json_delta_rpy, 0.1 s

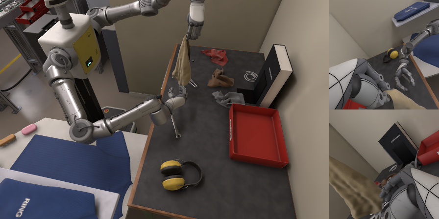R 691 -130 1065, -27 94 -21, 96 27 0, 30, tips 15 27 134, 25 73 135, 6 74 135, -11 74 131. L 725 -16 1317, -10 3 -99, -27 96 6, 0, tips 18 -46 134, 27 -54 136, 6 -50 135, -11 -52 132. Base. Camera 788 -873 1820, -14 61 -78, 98 21 -1

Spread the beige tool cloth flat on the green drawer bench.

{"right": {"position": {"x": 0.4, "y": -2.1, "z": 0.8}, "rotation": {"roll": -0.3, "pitch": -0.2, "yaw": -0.2}}, "left": {"position": {"x": 0.8, "y": 0.4, "z": -0.3}, "rotation": {"roll": -0.1, "pitch": -0.5, "yaw": 0.0}}}
